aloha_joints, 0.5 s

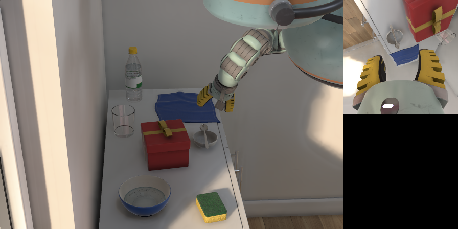R joints -99 0 35 35 -129 39 -36, 298 279 217, 41 21 -89, 3 97 24, 61. Torso joints 800. Camera -1223 508 1084, 86 -6 -51, -6 -100 1
[-1.733, -0.001, 0.613, 0.616, -2.254, 0.686, -0.635, 0.70, 0.800]

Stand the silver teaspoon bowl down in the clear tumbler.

[-1.744, -0.005, 0.618, 0.612, -2.257, 0.681, -0.631, 0.69, 0.747]
